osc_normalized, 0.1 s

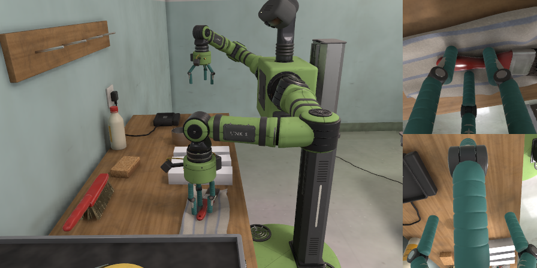R 359 -300 184, 0 0 -100, -95 -31 0, 102. L 355 482 19, 0 0 -100, 19 -98 0, 35. Camera 324 1224 519, 3 -93 -36, -100 -2 -3

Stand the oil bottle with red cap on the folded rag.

[0.000, 0.000, 0.000, 0.000, 0.000, 0.000, -1.00, 0.000, 0.000, 0.044, 0.000, 0.000, 0.000, 0.16]
